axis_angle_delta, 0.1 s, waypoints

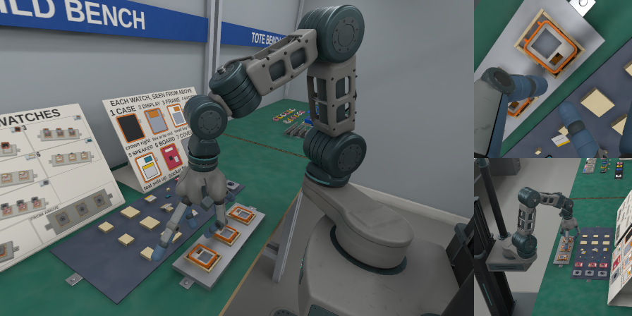R 407 146 863, 0 0 -100, 99 -10 0, 24, tips 0 -21 158, 124 0 138, 0 21 158, -124 0 138. Base. Camera 161 519 1253, 38 -82 -42, -88 -46 9

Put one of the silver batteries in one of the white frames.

position: 4.1 -4.8 -0.1; rotation: -0.01 0.00 -1.00 2.2; gripper: 1.5; thumb: 0.0 0.3 -0.1; index: -0.1 0.0 0.0; middle: 0.0 -0.5 -0.1; ring: 0.0 0.0 0.0
base: 0.0 0.0 0.0
